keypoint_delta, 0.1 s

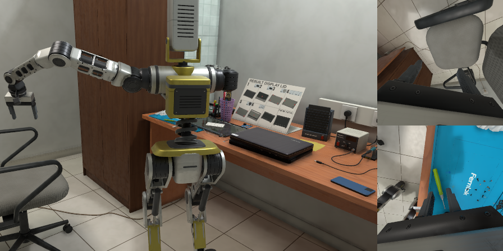R -80 530 1947, 0 100 0, 36 0 93, 30. L -754 426 1453, -3 95 32, -99 1 -12, 86. Base. Camera 1320, 1 29 96, 100 -4 0

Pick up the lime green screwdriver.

R500519501500499500500499500 L500500500 B500500500
